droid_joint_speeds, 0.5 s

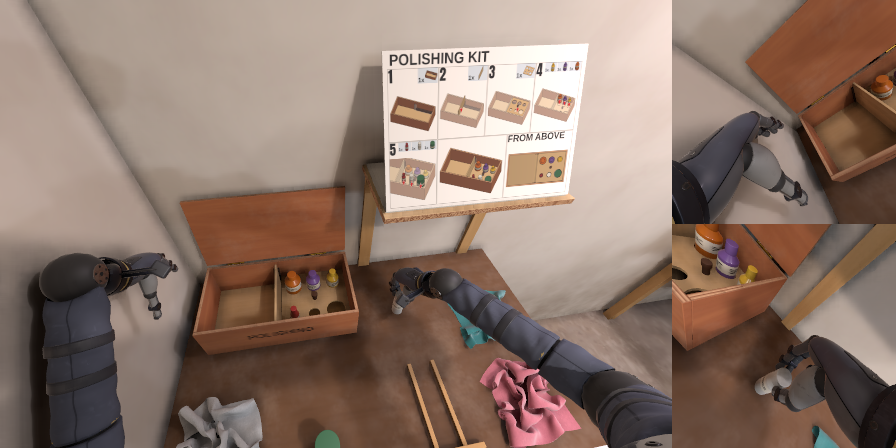R joints 17 41 -38 86 35 -42 14, 535 -276 81, 0 0 -100, 96 26 0, 22, tips 14 27 124, 24 64 126, 6 65 125, -10 40 61, -21 39 55. L joints 15 13 8 113 15 -93 -2, 529 306 278, 0 0 -100, -100 0 0, 96, tips 15 12 123, 21 -106 124, 4 -106 125, -13 -107 122, -28 -104 102. Torso joints 894. Base. Head -10 44. Camera 131 -14 809, 71 -12 -70, -17 -99 0

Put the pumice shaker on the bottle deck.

[-0.07, 0.11, 0.07, 0.32, -0.05, -0.17, 0.14, 0.92, 0.002, -0.001, 0.000, 0.000, 0.000, 0.000, 0.000, 0.000, 0.000, 0.000, 0.002, -0.007, -0.002, 0.002, -0.006, 0.00, 0.00, 0.00, 0.00, 0.00, 0.00, 0.00, 0.00, 0.000, 0.000, 0.000, 0.000, 0.000, 0.000, 0.000, 0.000, 0.000, 0.000, 0.000, 0.000, 0.000, 0.000, 0.000, 0.000, 0.000, 0.000, 0.000, 0.00, 0.00]
